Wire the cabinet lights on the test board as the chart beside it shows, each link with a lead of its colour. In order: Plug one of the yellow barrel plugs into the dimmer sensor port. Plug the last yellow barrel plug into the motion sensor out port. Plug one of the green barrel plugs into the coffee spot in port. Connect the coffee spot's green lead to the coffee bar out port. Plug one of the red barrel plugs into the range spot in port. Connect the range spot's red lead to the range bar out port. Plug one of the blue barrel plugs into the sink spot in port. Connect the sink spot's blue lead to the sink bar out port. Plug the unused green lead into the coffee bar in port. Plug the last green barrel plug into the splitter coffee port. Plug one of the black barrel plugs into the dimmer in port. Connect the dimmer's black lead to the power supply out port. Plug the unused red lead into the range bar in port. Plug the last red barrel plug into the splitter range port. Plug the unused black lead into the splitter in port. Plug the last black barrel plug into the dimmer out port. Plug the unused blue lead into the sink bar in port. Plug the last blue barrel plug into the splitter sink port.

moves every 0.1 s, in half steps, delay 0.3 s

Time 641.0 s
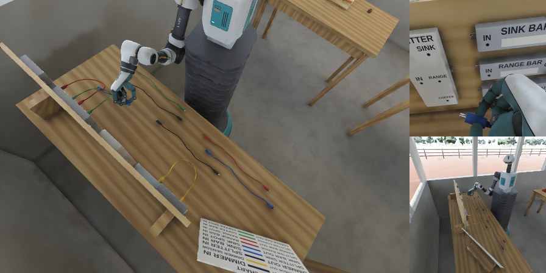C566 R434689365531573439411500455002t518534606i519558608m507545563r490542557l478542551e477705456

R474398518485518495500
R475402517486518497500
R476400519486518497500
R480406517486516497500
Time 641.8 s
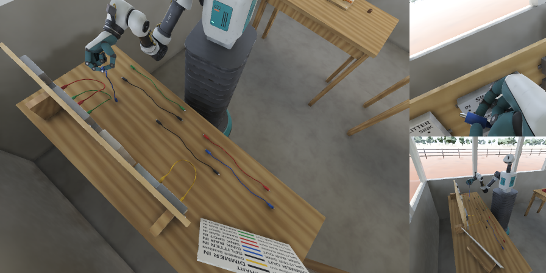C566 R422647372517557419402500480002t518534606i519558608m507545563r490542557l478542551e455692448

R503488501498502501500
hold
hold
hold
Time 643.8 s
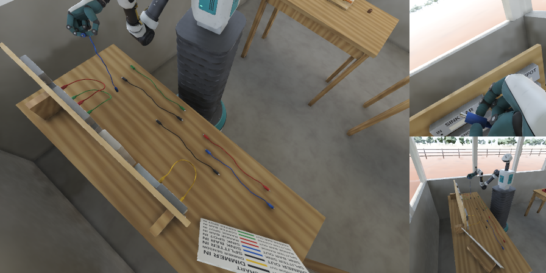C566 R406639399513553416401500485002t518534606i519558608m507545563r490542557l478542551e440689468

hold
hold
hold
hold
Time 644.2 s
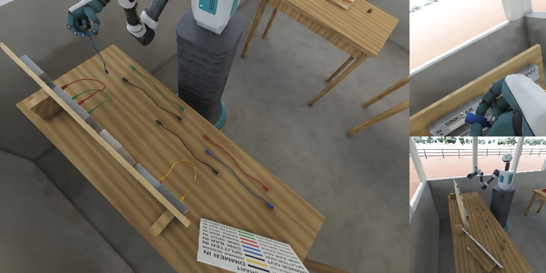C566 R407639397513553416401500485002t518534606i519558608m507545563r490542557l478542551e440689469

hold
hold
hold
R503498501
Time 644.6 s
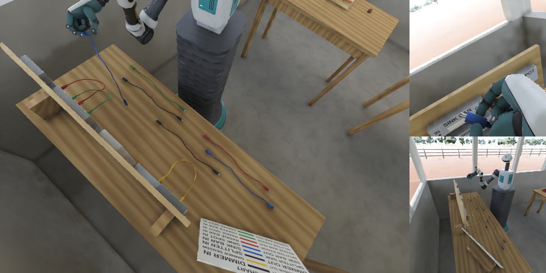C566 R406639398513553416401500485002t518534606i519558608m507545563r490542557l478542551e439689470

R503504501
R505514501503502501500
R505532501503504501500
R506548499505508501500
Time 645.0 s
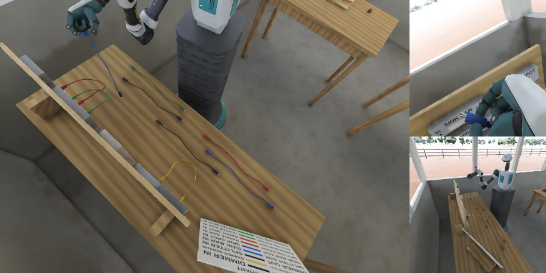C566 R406640398513553416401500485002t518534606i519558608m507545563r490542557l478542551e439689470

R504560500505510501500
R502568499507510500500
R491566501512514497500
R478556502515520493500
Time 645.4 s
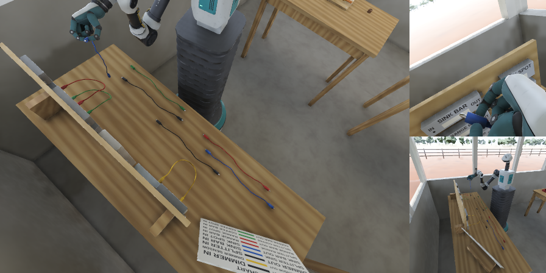C566 R407648398509556417401500489002t518534606i519558608m507545563r490542557l478542551e448695471

R463548501518524491500
R452542501519528489500
R444536501520530486500t501503498
R443534502520530483500i500496498
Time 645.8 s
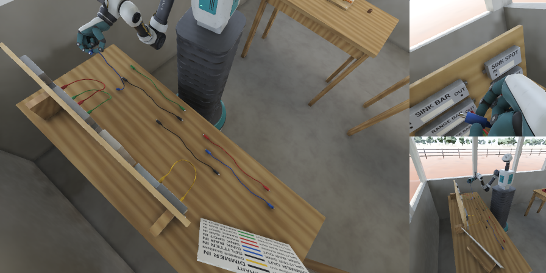C566 R403663398502563422400504501002t518534606i519558608m507545563r490542557l478542551e454698471

R443534502519528481500
R443534502518528480500r500501499
R442534505515528479500
R442534505514528480500
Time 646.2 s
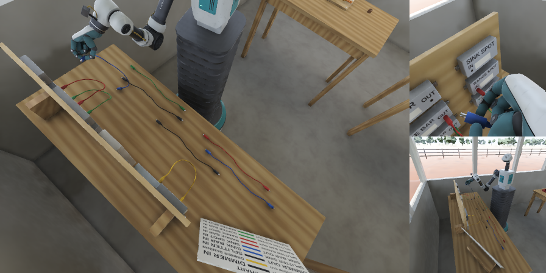C566 R390672399494574433404514524002t518534606i518558608m507545563r490542557l478542551e449693467

R442534505514526480500t500504498i501495497
R444534504513524478500t500505498i501494497
R445530503509522480500t500506497i501493496
R454524502506520482500t501507497i502492496
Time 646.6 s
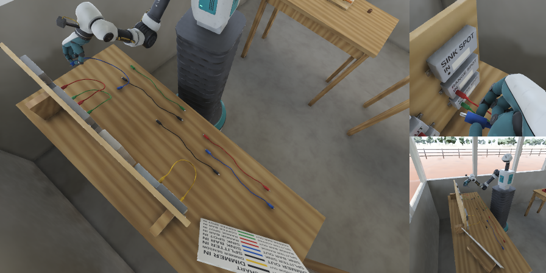C566 R376681400494582443414524545002t518534606i518558608m507545563r490543556l478542551e441686462

R470516504504514488500t501508496m500500499l500500499
R483508503503508493500
R495502503501504497500t501507497i501492496
Rt501504499i500494498
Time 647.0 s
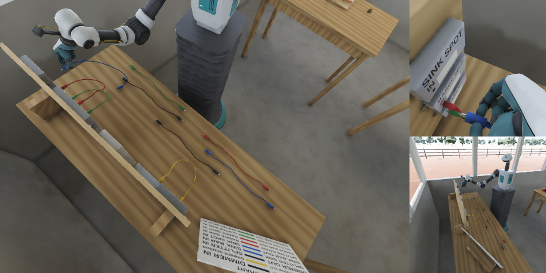C566 R365688401498586449426533559002t518534606i519557607m507545563r490543556l478542551e435678459

Rt501503499i500495498
Rm500500501l501500501
Rt500504498
Rr500500501
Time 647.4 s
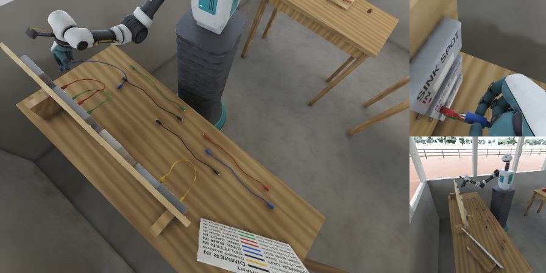C566 R363689401499586450429534561002t519534606i519557608m507545562r490543556l478542551e435677459

hold
hold
R500496496
R494496490502500499500
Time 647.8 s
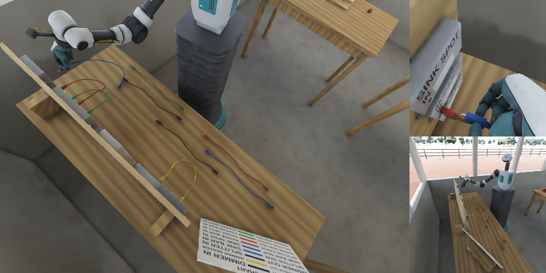C566 R363689401499587450429534561002t518534606i519557608m507545563r490543556l478542551e435677459

R486494480r500500499
R479496473502502499500
R477496470502502499500m500500499
R478494471502502499500
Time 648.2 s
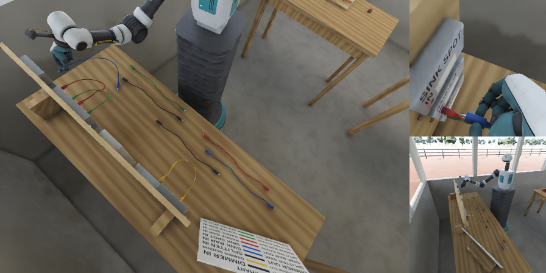C566 R362689399499587451429534561002t518534606i519557608m507545563r490543557l478542551e434674456

R483494480
R490494487500504500500t500506497i501493496l500500499
R496496493t500504498i501494497
R499494494t501505498
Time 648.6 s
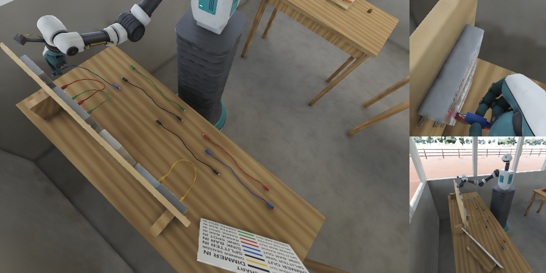C566 R356689393500588452430534563002t518534606i519557608m507545563r490543556l478542551e433665449

Rt502506498i502493497
R501498495t502507497i502492495
R501498495t502508497i501491495
Rt502509496i501490494
